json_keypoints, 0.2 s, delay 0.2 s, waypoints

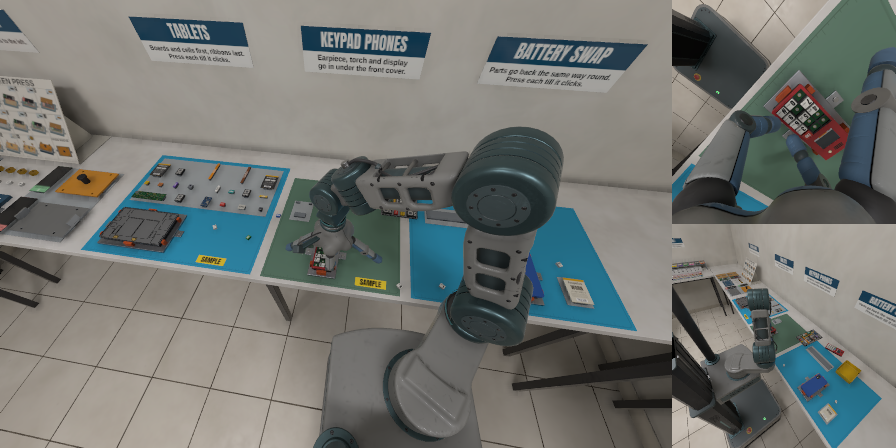R 356 215 67, 1 0 -100, 100 -4 1, 18, tips 0 -19 158, 124 0 138, 0 18 158, -124 0 138. Base. Camera 13 172 692, 59 6 -81, 11 -99 0
{"arm": {"points": [355.6, 214.7, 187.4, 337.5, 215.9, 67.3, 375.1, 214.2, 67.5], "thumb": [0.0, -19.0, 158.2], "index": [124.4, 0.0, 137.8], "middle": [0.0, 17.6, 158.1], "ring": [-124.0, 0.0, 138.1]}, "base": [0.0, 0.0, 0.000]}

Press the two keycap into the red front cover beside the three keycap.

{"arm": {"points": [365.9, 119.7, 196.1, 349.2, 120.8, 76.0, 383.8, 119.2, 76.1], "thumb": [0.0, -16.7, 157.6], "index": [124.5, 0.0, 138.1], "middle": [0.0, 17.1, 157.5], "ring": [-124.1, 0.0, 137.5]}}
